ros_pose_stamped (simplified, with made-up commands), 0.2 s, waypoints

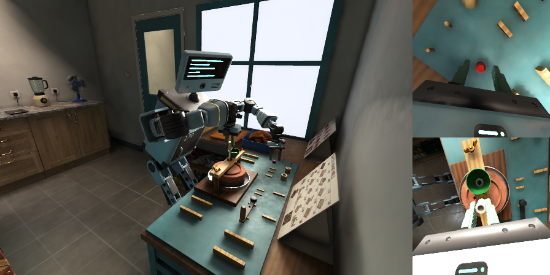R 414 -76 260, 0 26 -97, 100 -1 0, 20. L 585 324 47, 13 -23 -97, -87 -49 0, 49. Base. Camera 800 -944 651, -49 79 -35, 85 53 1
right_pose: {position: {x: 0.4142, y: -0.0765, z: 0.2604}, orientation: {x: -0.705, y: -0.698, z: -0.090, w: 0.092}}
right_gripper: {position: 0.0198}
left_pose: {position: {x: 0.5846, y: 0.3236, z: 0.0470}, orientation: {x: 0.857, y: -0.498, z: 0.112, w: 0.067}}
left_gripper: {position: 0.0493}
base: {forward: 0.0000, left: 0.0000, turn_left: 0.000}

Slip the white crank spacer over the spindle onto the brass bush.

right_pose: {position: {x: 0.4142, y: -0.0765, z: 0.2514}, orientation: {x: -0.705, y: -0.698, z: -0.090, w: 0.092}}
right_gripper: {position: 0.0000}
base: {forward: 0.0000, left: -0.0002, turn_left: 0.000}
